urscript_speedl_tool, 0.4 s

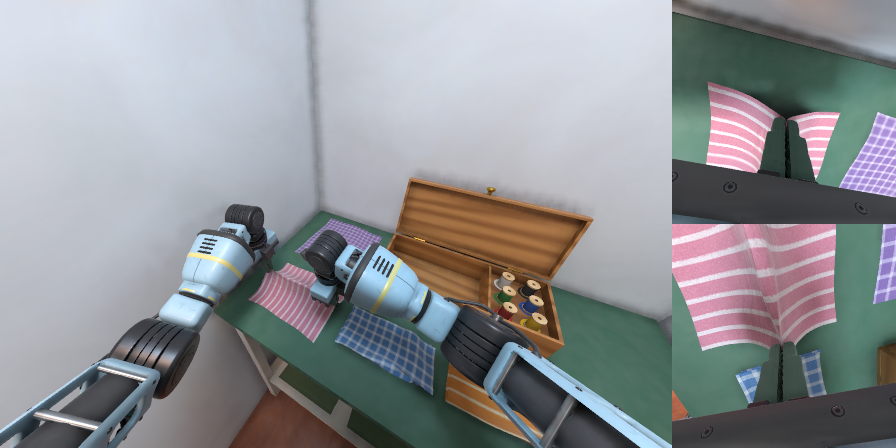R -6 543 358, 7 99 10, 49 -12 86, 2. L -214 541 471, 6 99 10, 49 -12 86, 2. Base. Head 0 38. Camera 609, 0 62 79, 100 0 0

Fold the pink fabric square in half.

speedl(in_tool([0.000, 0.084, -0.070, -0.29, -0.01, 0.00]), a=5) # right
rq_move(251) # right
speedl(in_tool([-0.001, 0.084, -0.073, -0.29, 0.01, 0.00]), a=5) # left
rq_move(250) # left
set_base([0.000, 0.000, 0.000])
set_head([0.00, 0.00])
